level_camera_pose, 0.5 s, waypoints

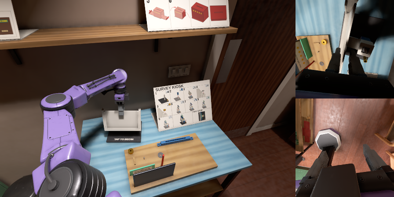R 481 363 -192, 0 100 0, 66 0 -76, 94. L -152 555 605, 0 97 -24, 0 24 97, 24. Base. Head 49 37. Camera 755, 0 60 80, 100 0 0
R620591202500600500566500424094 L462639401500597476500524597024 B500500500 E500500

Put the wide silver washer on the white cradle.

L463630402500597476498524597024
